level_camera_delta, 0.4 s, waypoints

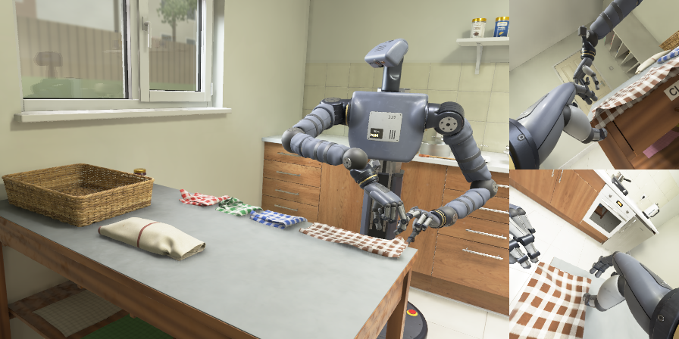R 409 384 1073, 6 100 -6, 71 -8 -70, 42, tips 15 19 124, 24 76 125, 6 75 126, -10 40 67, -22 39 59. L 511 445 1187, -65 58 -48, 47 81 35, 61, tips 14 -9 125, 24 -85 125, 7 -85 125, -10 -40 66, -21 -39 59. Base. Camera 463, 1 21 98, 100 -4 0

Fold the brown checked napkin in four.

R500500500500500500501t500500500i500500500m500500500r500500500l500500500 L495521492486505519501t500501500i500500500m500500500r500499499l501500500 B500500500
